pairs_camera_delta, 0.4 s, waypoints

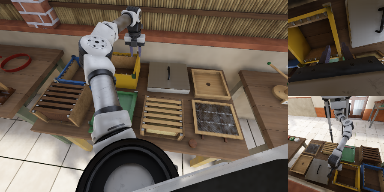R -50 -261 798, 0 58 81, 99 10 -7, 36. Base. Head -15 54. Camera 708, 0 -58 -81

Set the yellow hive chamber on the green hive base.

position x=-1 y=+67 z=+94 rotation rx=+0.0 ry=-0.2 rz=-0.4 | base forward=+0 left=+0 turn_left=+0.0
